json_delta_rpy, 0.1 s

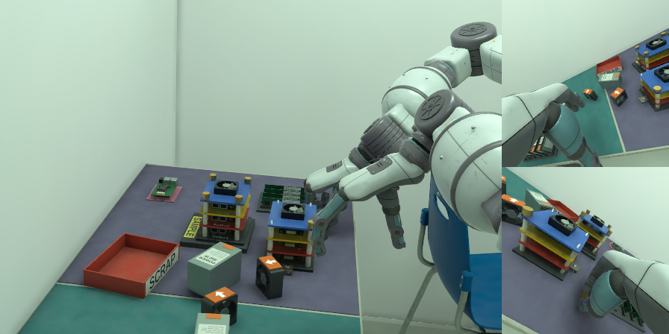R 599 -433 21, 4 -1 -100, 96 -26 4, 2, tips 21 42 153, 24 73 154, 9 55 78. L 640 -50 179, 0 0 -100, -100 0 0, 119, tips 22 14 152, 30 -130 154, 6 -130 154. Camera 1000 915 695, -15 -92 -36, -99 15 5

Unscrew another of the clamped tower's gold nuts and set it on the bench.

{"right": {"position": {"x": 0.1, "y": -0.4, "z": 1.2}, "thumb": {"thumb_x": -1.0, "thumb_y": -1.1, "thumb_z": 0.0}, "index": {"index_x": -0.1, "index_y": 1.2, "index_z": -1.0}}}
